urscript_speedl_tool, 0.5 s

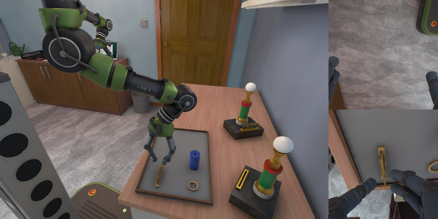R -26 452 428, -6 94 -34, 98 0 -19, 20, tips 0 -19 145, 12 18 146, -12 18 147. L -428 284 1174, 0 100 0, -44 0 -90, 126, tips 0 75 145, 12 -74 147, -12 -74 147. Base. Camera 535, -1 50 86, 100 2 0

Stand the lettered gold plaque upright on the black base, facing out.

speedl(in_tool([0.020, 0.003, 0.043, 0.00, 0.00, 0.00]), a=5) # right
rq_move(214) # right
set_thumb([0.000, 0.000, 0.000]) # right
set_index([0.000, 0.000, 0.000]) # right
set_middle([0.000, 0.000, 0.000]) # right
speedl(in_tool([0.000, 0.000, 0.000, 0.00, 0.00, 0.00]), a=5) # left
rq_move(0) # left
set_thumb([0.000, 0.000, 0.000]) # left
set_index([0.000, 0.000, 0.000]) # left
set_middle([0.000, 0.000, 0.000]) # left
set_base([0.000, 0.000, 0.000])
